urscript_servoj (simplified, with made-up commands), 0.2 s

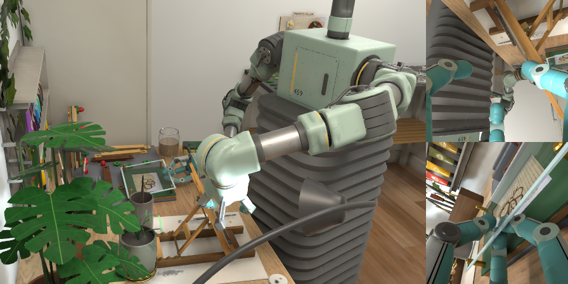R joints -16 44 -41 114 -56 -65 -53, 401 -303 45, 98 -13 -12, -11 5 -99, 3, tips 0 -9 147, 7 6 145, -7 7 146. L joints 98 29 -119 63 -66 106 -26, 506 156 235, -49 -45 -75, 87 -35 -36, 61, tips 0 39 147, 33 -19 146, -33 -19 146. Torso joints 403. Base. Camera 1058 807 763, -55 -72 -42, -81 58 6
right: servoj([-0.2709, 0.7714, -0.7120, 1.9885, -0.9768, -1.1333, -0.9299])
right: rq_move(250)
right: set_thumb([0.000, -0.009, 0.147])
right: set_index([0.007, 0.006, 0.145])
right: set_middle([-0.007, 0.007, 0.146])
left: servoj([1.7170, 0.5020, -2.0769, 1.1007, -1.1440, 1.8494, -0.4595])
left: rq_move(145)
left: set_thumb([0.000, 0.039, 0.147])
left: set_index([0.033, -0.019, 0.146])
left: set_middle([-0.033, -0.019, 0.146])
set_torso([0.403])
set_base([0.000, 0.000, 0.0000])

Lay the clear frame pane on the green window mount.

right: servoj([-0.2700, 0.7709, -0.7117, 1.9851, -0.9802, -1.1320, -0.9242])
right: rq_move(217)
right: set_thumb([0.000, -0.022, 0.146])
right: set_index([0.020, 0.012, 0.145])
right: set_middle([-0.017, 0.012, 0.146])
left: set_middle([-0.034, -0.020, 0.146])
set_base([0.000, 0.000, 0.0003])
